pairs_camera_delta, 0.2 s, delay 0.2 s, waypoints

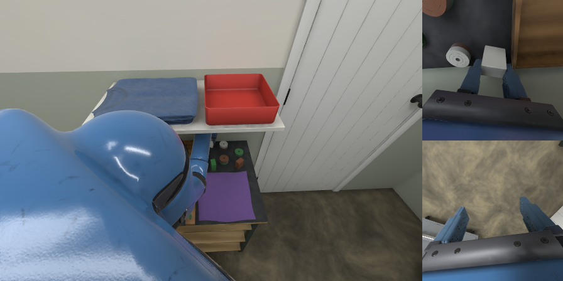R 627 610 500, 0 70 72, -62 -56 55, 94. L -5 -5 984, 8 46 89, -96 -19 19, 39. Head 52 46. Camera 776, 0 -70 -72

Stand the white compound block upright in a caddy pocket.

R: position x=+0 y=+0 z=+0 rotation rx=+0.0 ry=+0.3 rz=+0.3 | L: position x=-44 y=-26 z=-28 grip=-8 | head pan=-0.2 tilt=+0.1
